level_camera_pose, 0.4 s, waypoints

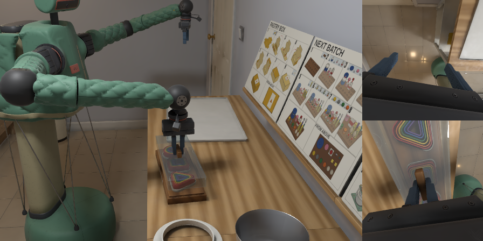R -11 601 1179, 0 100 0, -98 0 -18, 16. L 31 390 2331, 0 100 0, -14 0 -99, 110. Base. Camera 704, 0 38 93, 100 0 0
R497650545500600500402500482016 L508597833500600500486500401110 B500500500

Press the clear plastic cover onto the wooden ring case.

R497656545500600500402500482000 L507597833500600500486500401110 B500500501
